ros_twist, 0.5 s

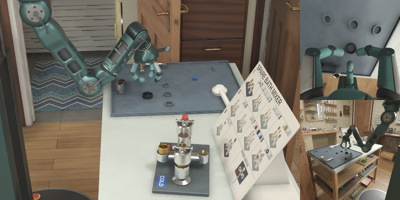R 469 122 77, 11 -2 -99, -28 -96 -1, 34, tips 0 -25 136, 22 13 137, -22 12 137. Base. Camera 468 -1632 956, 0 88 -48, 100 -1 -1

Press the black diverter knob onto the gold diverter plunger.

twist: {linear: {x: -0.168, y: 0.159, z: -0.020}, angular: {x: 0.02, y: 0.12, z: 0.26}}
gripper: {position: 0.034}
thumb: {thumb_x: 0.000, thumb_y: 0.000, thumb_z: 0.000}
index: {index_x: 0.000, index_y: 0.000, index_z: 0.000}
middle: {middle_x: 0.000, middle_y: 0.000, middle_z: 0.000}
cmd_vel: {linear: {x: 0.000, y: 0.000}, angular: {z: 0.000}}
